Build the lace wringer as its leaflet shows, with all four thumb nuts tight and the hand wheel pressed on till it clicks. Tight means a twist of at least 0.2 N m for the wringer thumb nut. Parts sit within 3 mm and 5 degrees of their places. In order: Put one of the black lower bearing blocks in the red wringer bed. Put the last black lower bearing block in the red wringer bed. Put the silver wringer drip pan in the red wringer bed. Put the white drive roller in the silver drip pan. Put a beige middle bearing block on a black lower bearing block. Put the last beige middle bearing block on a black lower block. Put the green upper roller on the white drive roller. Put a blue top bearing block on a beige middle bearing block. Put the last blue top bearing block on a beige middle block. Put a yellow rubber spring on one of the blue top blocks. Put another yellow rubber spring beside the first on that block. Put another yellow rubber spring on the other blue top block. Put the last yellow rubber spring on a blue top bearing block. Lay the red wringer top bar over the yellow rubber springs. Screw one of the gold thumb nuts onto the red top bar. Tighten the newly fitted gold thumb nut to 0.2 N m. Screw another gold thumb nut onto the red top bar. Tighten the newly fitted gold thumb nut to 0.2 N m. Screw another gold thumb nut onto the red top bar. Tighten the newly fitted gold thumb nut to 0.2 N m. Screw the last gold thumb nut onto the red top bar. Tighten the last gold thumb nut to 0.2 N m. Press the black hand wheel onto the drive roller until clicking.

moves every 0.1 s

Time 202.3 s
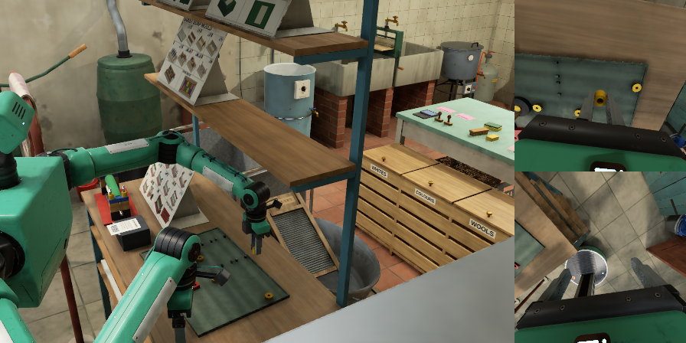C526 R459696454500600500506500400110e416679380 L497741596501600500545500411021e422667642

L456494534e467493537
L455494534e463492536
L455494534e462495533
L456494534
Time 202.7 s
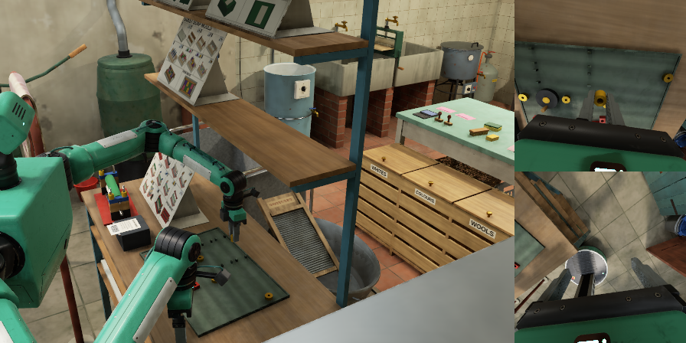C526 R459696454500600500506500400110e416679380 L478739611500600500544500410021e404664659

L456495534
L456495534
L456494533
L457494533
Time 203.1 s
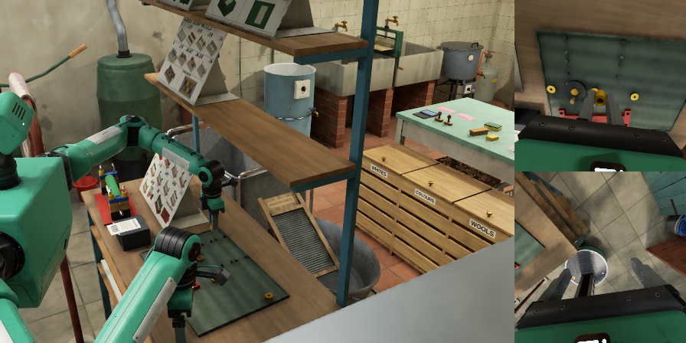C526 R460696454500600500506500400110e416679380 L458737626500600500544500410021e383663672

L457494533
L457493532
L456493533
L457493533500501500500
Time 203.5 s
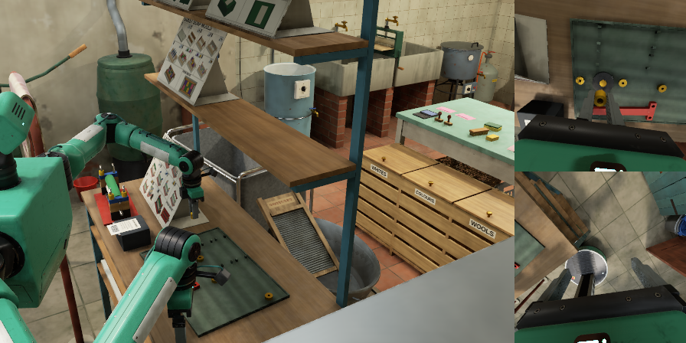C526 R459696454500600500506500400110e416679381 L439734641500600500544500410021e359664678

L457494532
L457494532
L457493533
L457493533e448503494
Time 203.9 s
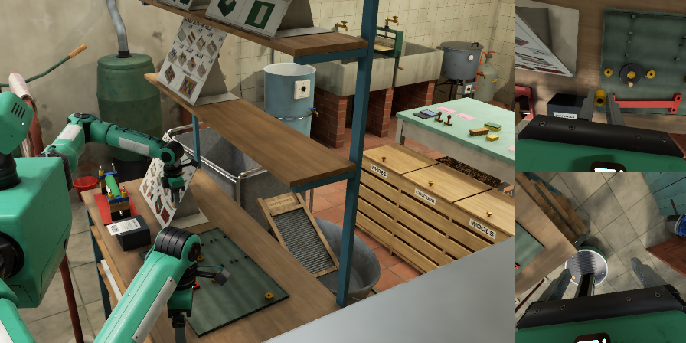C526 R459696454500600500506500400110e416679381 L420731655501600500544500410021e334664679

L457494532e450506491
L458493532
L457493532
L457494532
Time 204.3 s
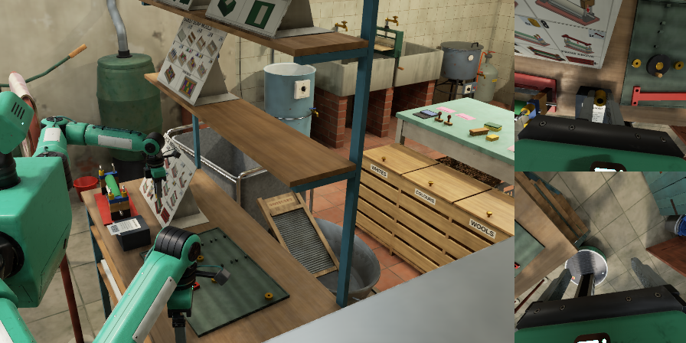C526 R459696454500600500506500400110e416679381 L401729670500600500544500410021e311666674

L457494532e459505483
L458493533
L459494535500500500500
L460495536
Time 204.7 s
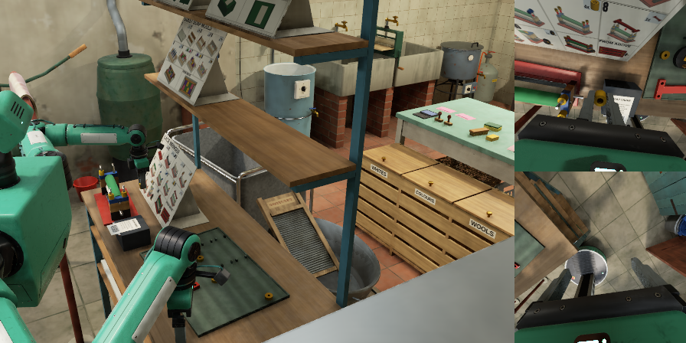C526 R459696454500600500506500400110e416679381 L382727685500600500544500410021e293667666

L462496538e477500486
L464496540e484503489
L466497542e489503492
L469499543501501500500
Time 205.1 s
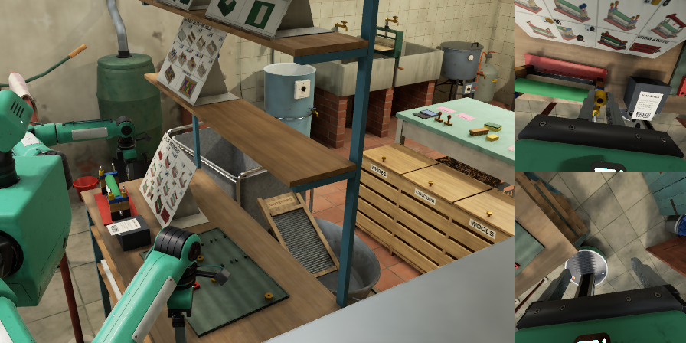C526 R459695454500600500506500400110e416678381 L367726704500600499543499410021e285667660

L471500545
L472500547e505499504
L473500547e508501506
L474500547e510501507
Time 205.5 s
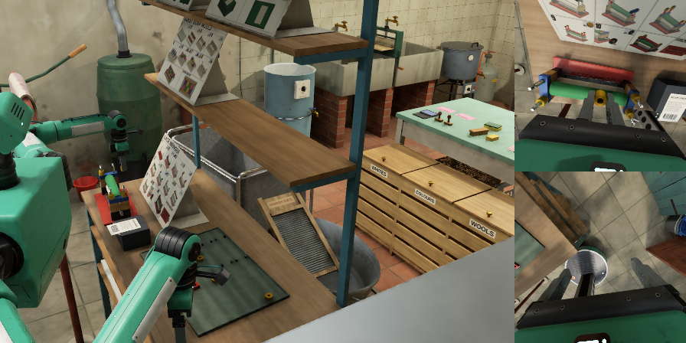C526 R460695454500600500506500400110e416679381 L354726725500600499543499410021e286667661

L473500547e514498510
L473500546e516500510
L475500544e520500513
L477500541e521499512
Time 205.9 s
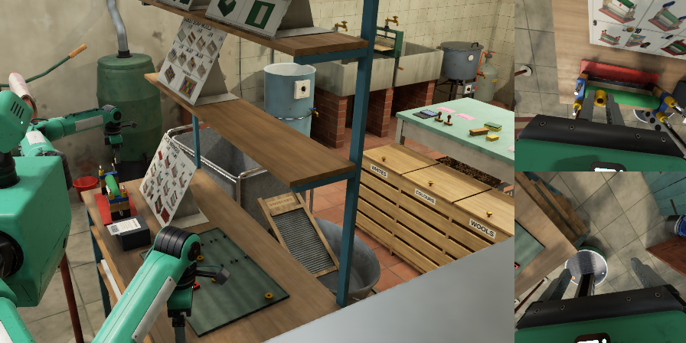C526 R459695454500600500506500400110e416679381 L344727742501600499543499410021e293667665

L482500532e520500512
L488499522e517500510
L494498510
L498498502
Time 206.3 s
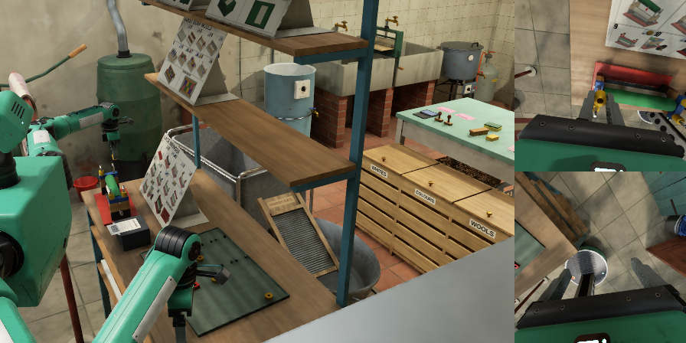C526 R460695454500600500506500400110e416679381 L338727753500600500543500410021e299667669

hold
hold
hold
hold
L500499498
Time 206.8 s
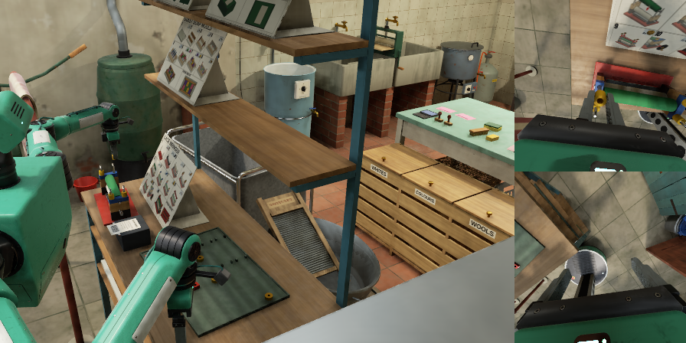C526 R460696454500600500506500400110e416679381 L338728753500600500543500410021e299667669

hold
L500498498
hold
hold
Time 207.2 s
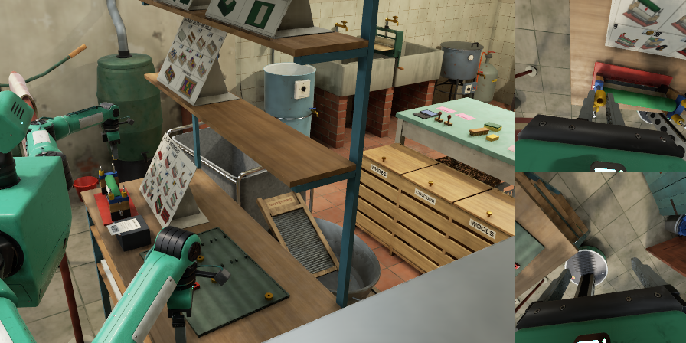C526 R459695454500600500506500400110e416679381 L338727753500600500543500410021e299667669

hold
L498500499
L496501498
L495502497
L495502497
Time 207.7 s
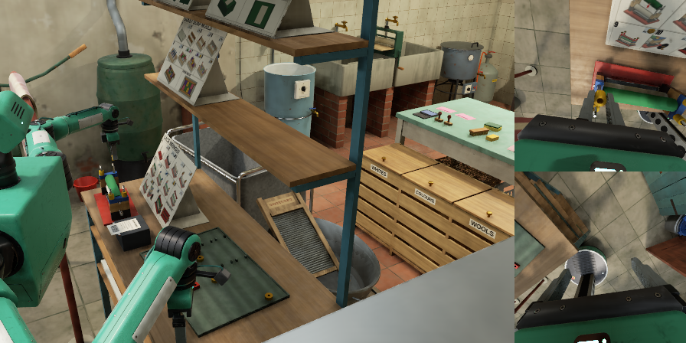C526 R460695454500600500506500400110e416679381 L337728752500600500543500410021e298667668

L495502498
L495502498
L495501497
L495502497
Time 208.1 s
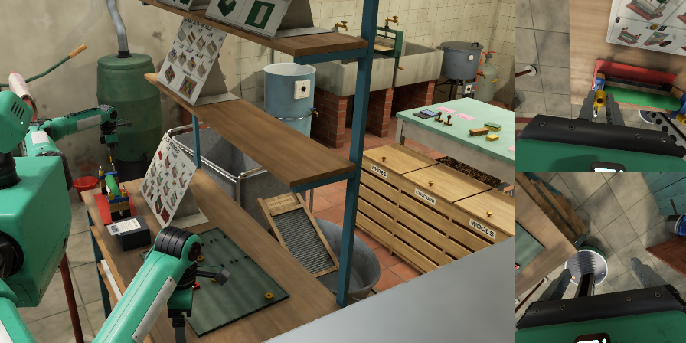C526 R460695454500600500506500400110e416679381 L336730752500600500543500410021e297668667

L496503498
L498504499
L499504499
L499504499
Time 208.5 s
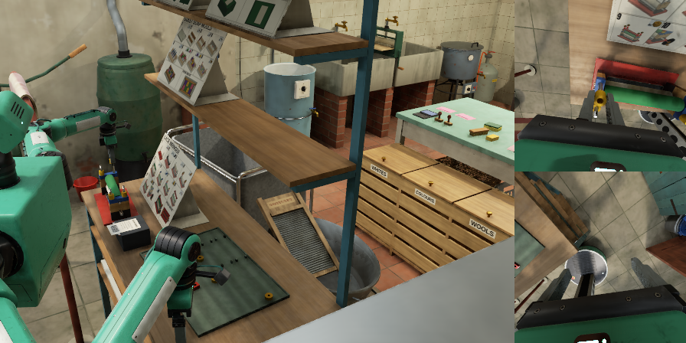C526 R459695454500600500506500400110e416679381 L335732751500600500543500410021e296668667

L499504499
L499504499
L499502499
L499500499
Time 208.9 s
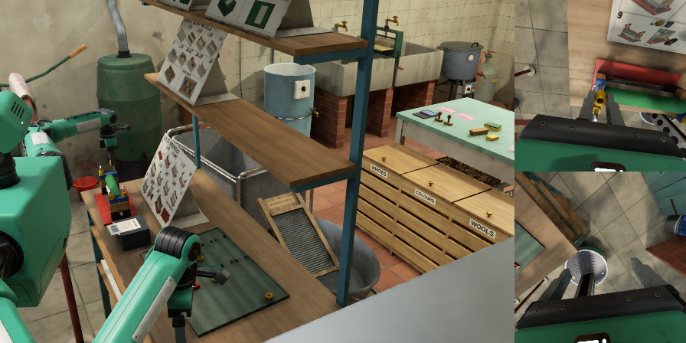C526 R459695454500600500506500400110e416679381 L335734752500600500543500410021e297669667

hold
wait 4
L498498498
hold
hold
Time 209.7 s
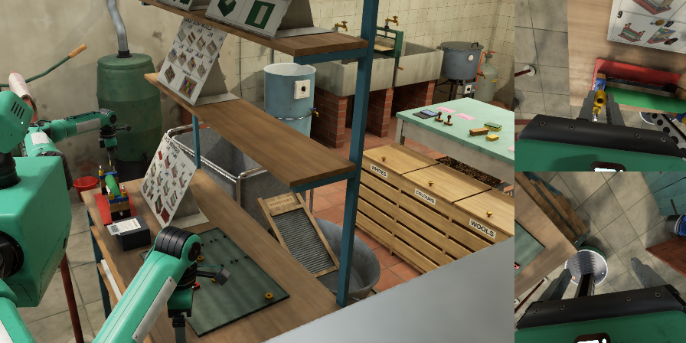C526 R460695454500600500506500400110e416679381 L334734751500600500543500410021e296669667

L499508499
L499516499
L498518499
L497517499
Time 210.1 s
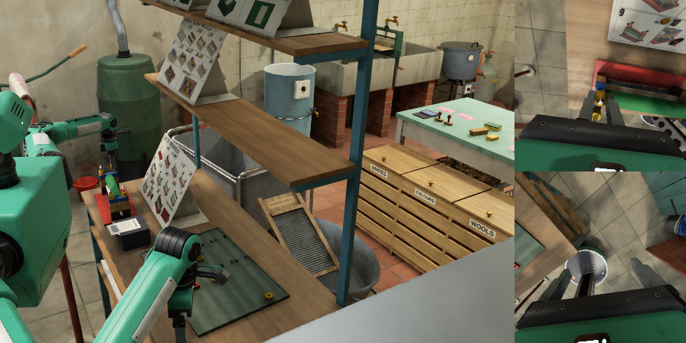C526 R460696454500600500506500400110e416679381 L335740752501600501543500410021e297671667

L498512498
L498507498
L498503498
hold
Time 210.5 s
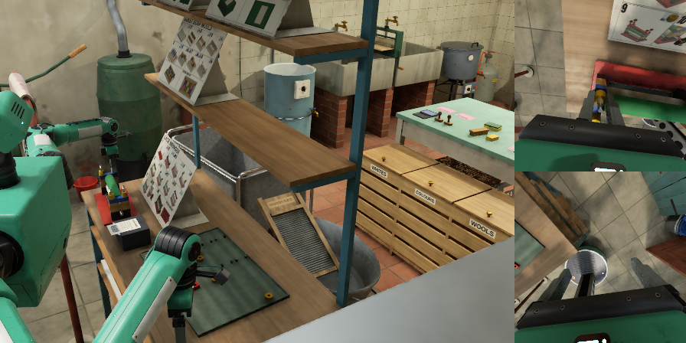C526 R460695454500600500506500400110e416679381 L335744752500600500543500410021e298672668

L497500499
hold
L499498499
hold
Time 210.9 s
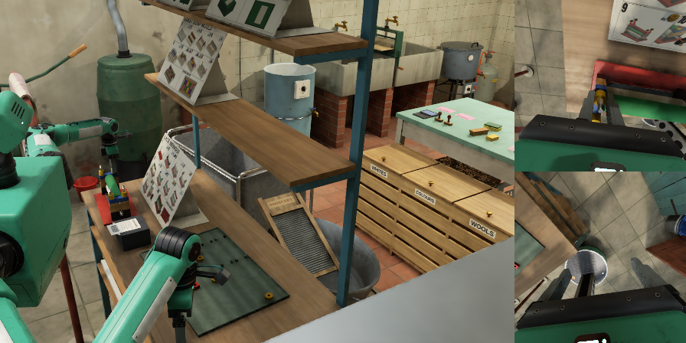C526 R460696454500600500506500400110e416679381 L335744752500600500543500410021e298672668

hold
hold
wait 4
L499499499500500500515
L499499499500500500512
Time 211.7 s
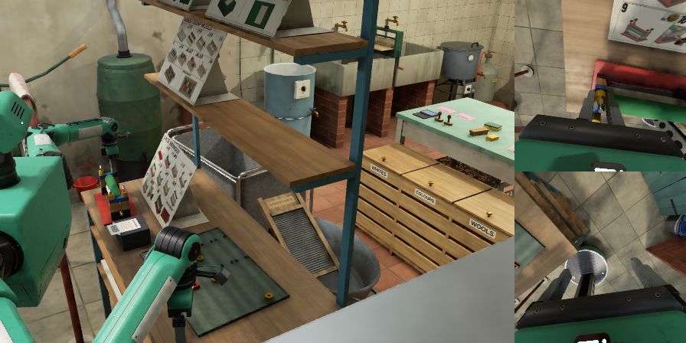C526 R460695454500600500506500400110e416679381 L335744752500600500543500410021e298672668

hold
hold
hold
L499490499
L498478498
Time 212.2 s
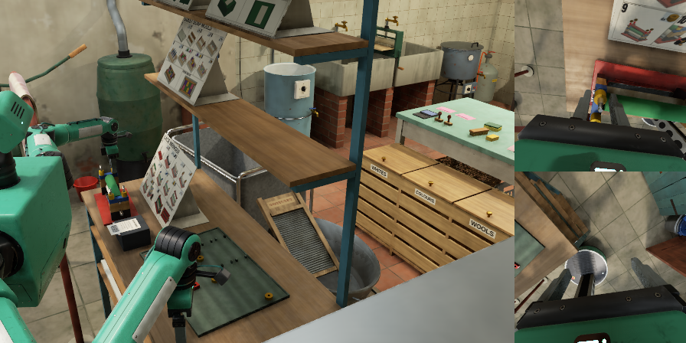C526 R460696454500600500506500400110e416679381 L335742752500600500543500410033e298671668

L500466494500501500500
L504456489500503500500
L511463477500506500500
L520482462500510500511
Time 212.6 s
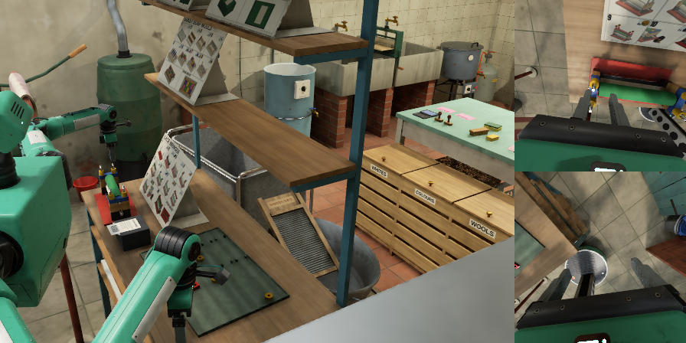C526 R459695454500600500506500400110e416679381 L337726746500600500538500408033e292666665

L525496454500513500500
L526501451499514500500e484504489
L527502451499514500500
L527502451499514499500
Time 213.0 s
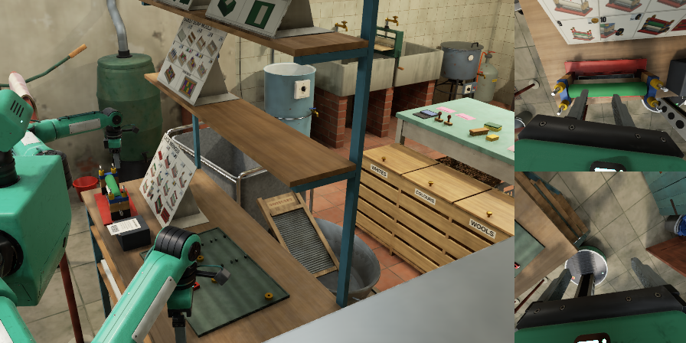C526 R459695454500600500506500400110e416678381 L349726726499600501519501402044e285666660

L526502450499513499500
L526501450499513500500e496502497
L527501450499514500500
L528501451499514499500
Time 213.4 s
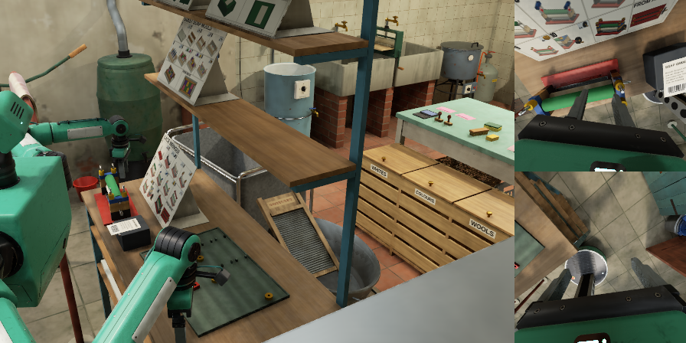C526 R459696454500600500506500400110e416679381 L361727705499600501498501400044e282666658

L527502451499513499500e504500503
L526503450499513500500e508501506
L527504450499514500500e510501508
L526506452499514500500e516501511
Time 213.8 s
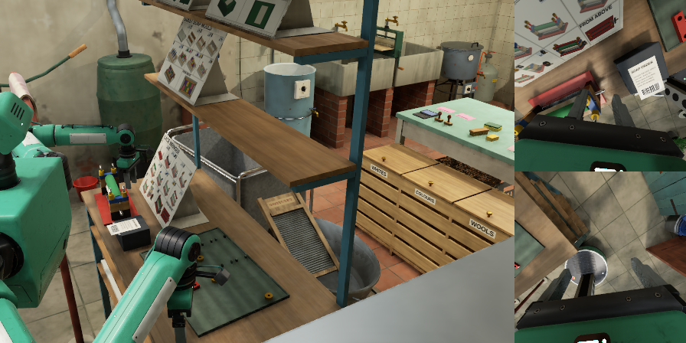C526 R459695454500600500506500400110e416679381 L374728684500600501478501403044e285666660

L526509452499513500500e519499513
L525511452499513500500e521501514
L525512453499513499500e527498516
L525514454499513499500e531499517
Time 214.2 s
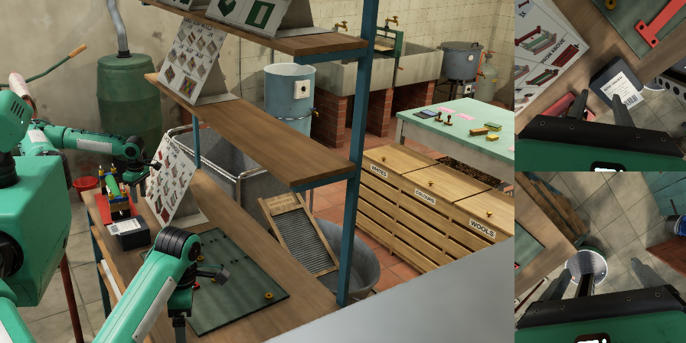C526 R460695454500600500506500400110e416679381 L385732666500600500460500408044e295665666

L525515454499513500500e537499519
L525516455500513500500e544496520
L524518454500512500500e549500518
L524517454499512499500
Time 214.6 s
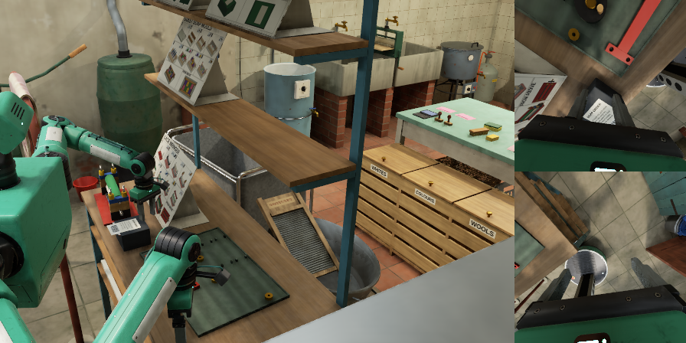C526 R460696454500600500506500400110e416679381 L398741643499600500441500419044e314665675

L524516456499513499500
L523517455500513500500
L524517456500512500500
L524516457499512499500
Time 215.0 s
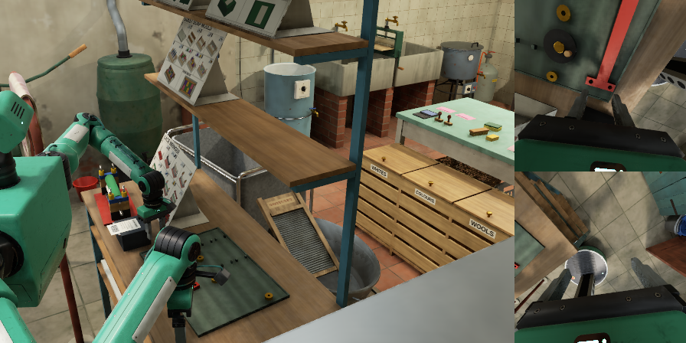C526 R459696454500600500506500400110e416679381 L408748626499600500428500430044e342664679

L518513465499509500500
L512509475500507500500
L506505485500504499500
L502501494
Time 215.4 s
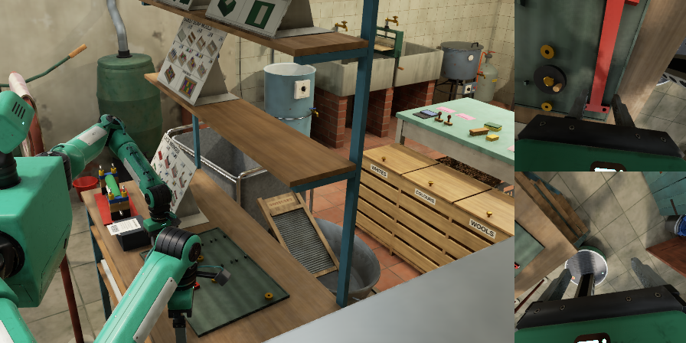C526 R460696454500600500506500400110e416679380 L416754612500600500420500441044e360666678

hold
hold
hold
hold
L499499500
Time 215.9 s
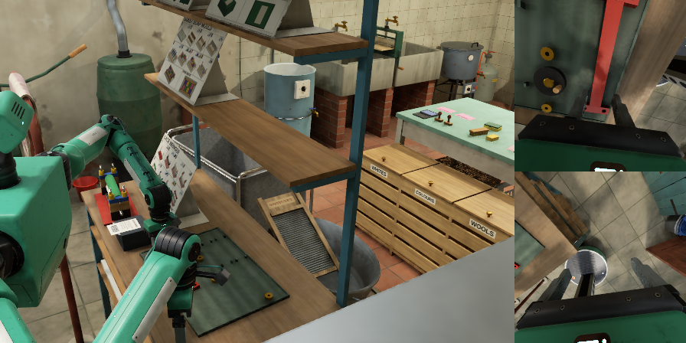C526 R460696454500600500506500400110e416679380 L416754612500600500420500441044e360666678

L499499501
hold
hold
L500501498
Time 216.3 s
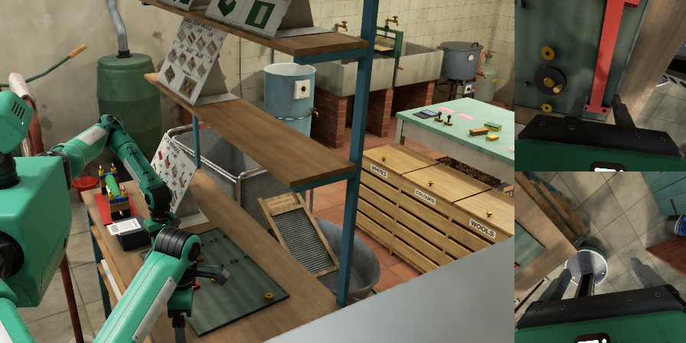C526 R459696454500600500506500400110e416679380 L416754612500600500420500440044e360666678

L506504490
L513509482500501500500e534502493
L516515478e543504488
L515520479
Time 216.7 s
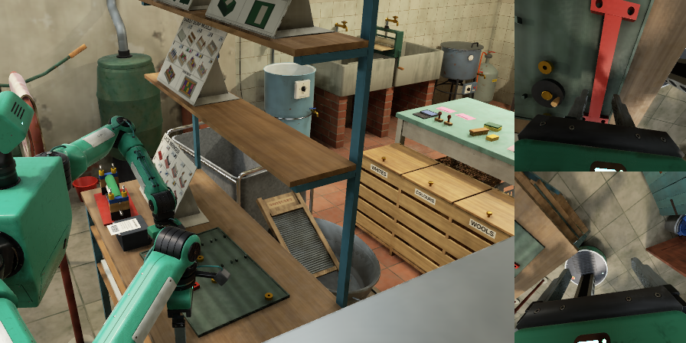C526 R460696454500600500506500400110e416679381 L421758606500600500419500441044e372667675

L508524487500500500500
L501525496
L498519500
L498512500
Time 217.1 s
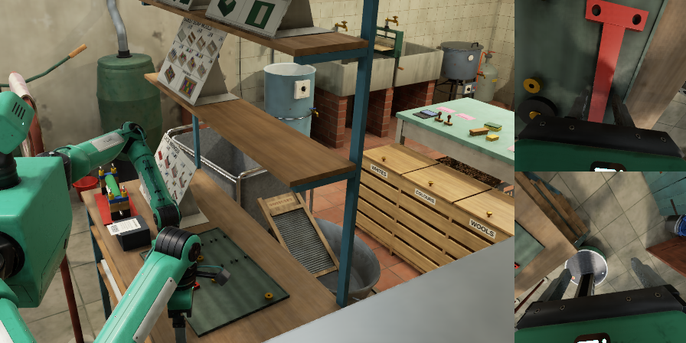C526 R459696454500600500506500400110e416679380 L424769603500600500419500441044e380671672

L499506500
hold
hold
L499499500500500500460
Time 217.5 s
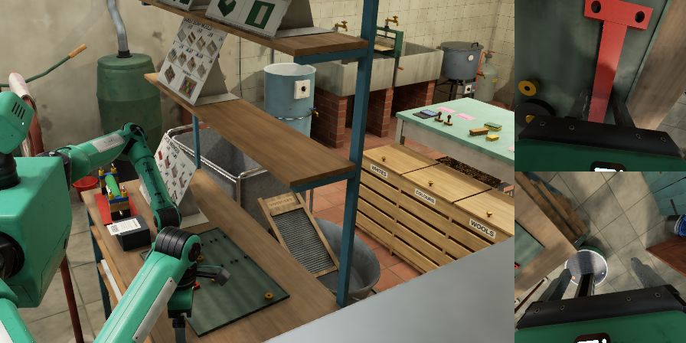C526 R460696454500600500506500400110e416679380 L424770603500600500419500441044e380672672

L499499500500500500460
L499499500500500500470
hold
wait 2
L499490500
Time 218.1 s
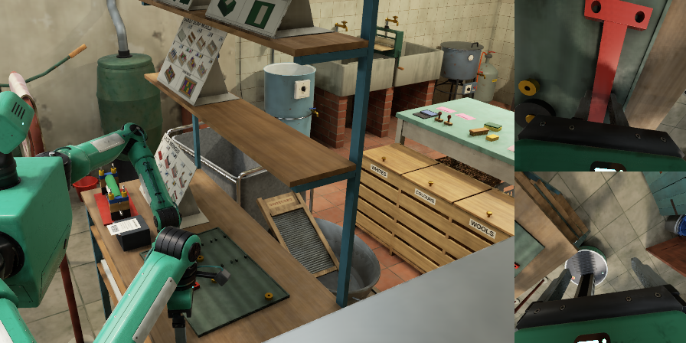C526 R460696454500600500506500400110e416679380 L424770603500600500419500441030e380672672

L499478500
L498464501
L495454504
L487456517500501499500
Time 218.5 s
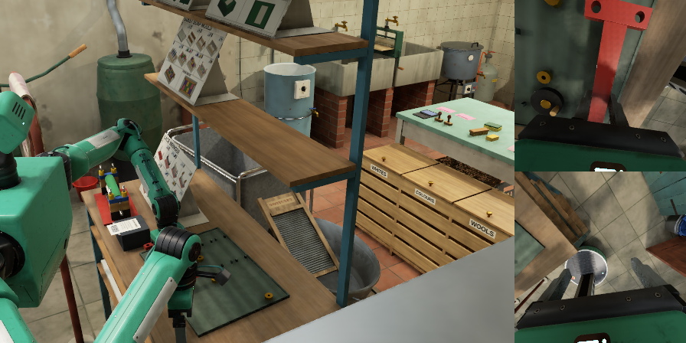C526 R460696454500600500506500400110e416679380 L423756604500600500419500441030e374668675

L479464529500502499500
L474471537500502500500
L472476540
L471478541500501500500
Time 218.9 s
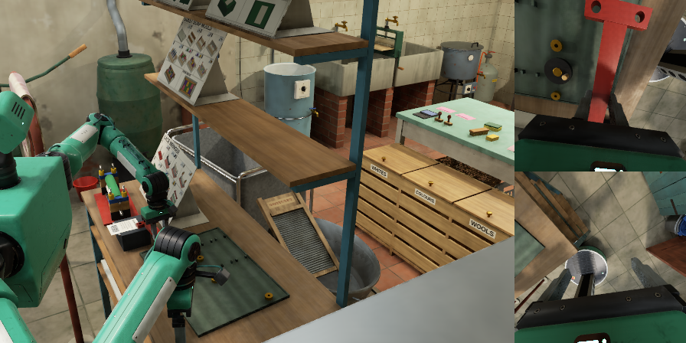C526 R459695454500600500506500400110e416679380 L412743619500600500418500443030e346664679

L472478541500502500500
L472478541501502500500e437505490
L471478541501502500500e440508486
L471480541e444509483
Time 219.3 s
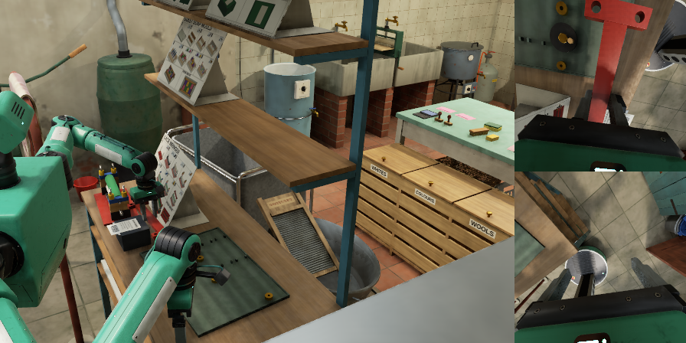C526 R459695454500600500506500400110e416679381 L400734637500600500416500446030e315666675

L471483542500501500500e451506481
L470485543500502501500e455503481
L470488544501502500500e460504479
L470491545501502500500e465502480
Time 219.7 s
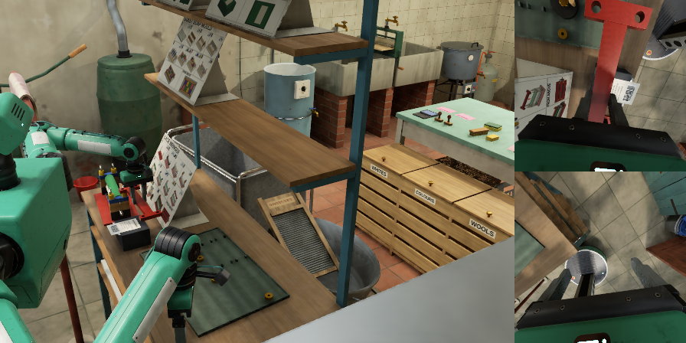C526 R459696454500600500506500400110e416679381 L388728654500600499414500449030e294669666

L469494545501502500500e470499481
L468497544e474502482
L469497545501502500500e478500484
L469499545500502500500e484501487
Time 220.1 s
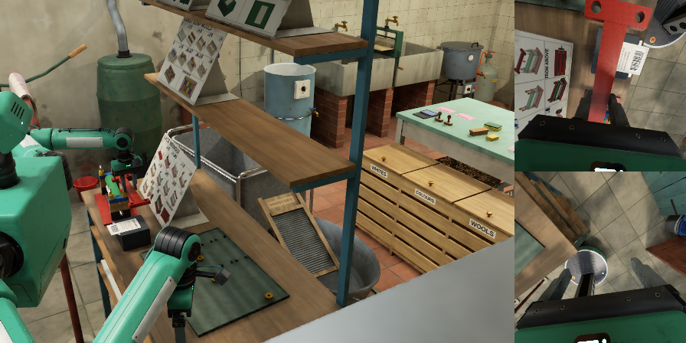C526 R459695454500600500506500400110e416679381 L372727676500600500412500452030e282669658

L469499545500502500500e488498490
L469500544e491500492
L469499544501501500500e493500494
L470499544501502500500e495498496
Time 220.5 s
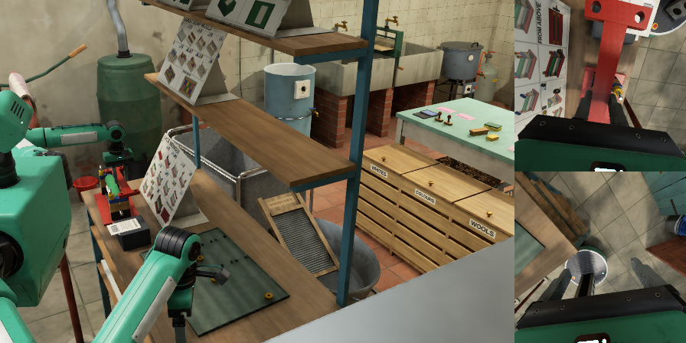C526 R459695454500600500506500400110e416679381 L359728696500600499411500454030e277669653

L469499545501502500500e499500499
L470499543501502500500
L473499539
L479498530501501500500
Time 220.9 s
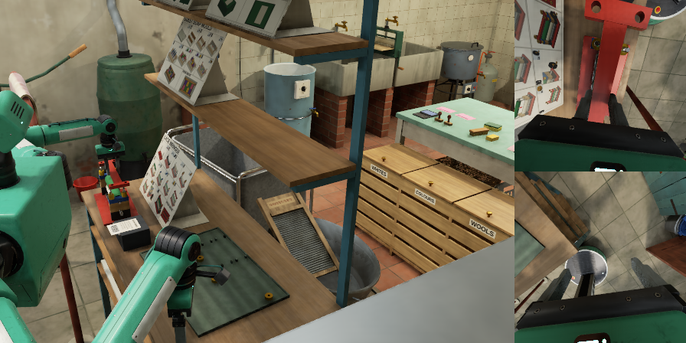C526 R459695454500600500506500400110e416679381 L345728715500600499410500457030e277668653

L486498520
L493498510
hold
L499497499
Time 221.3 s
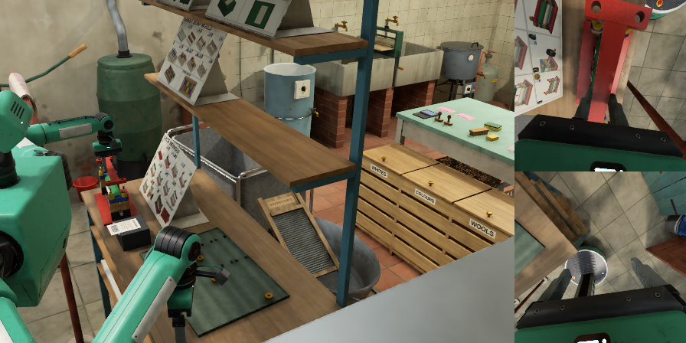C526 R460695454500600500506500400110e416679381 L342728721500600500409500458030e278668654

hold
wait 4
L499497498
hold
hold
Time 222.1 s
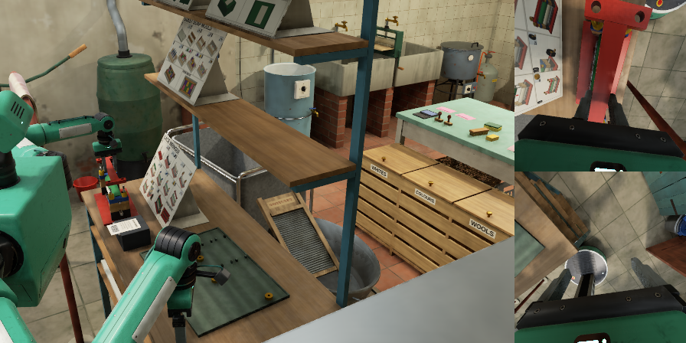C526 R460695454500600500506500400110e416679381 L342728721500600500409500458030e277668654

hold
L499499499
L500501499
L500503499
L500503499e501505501
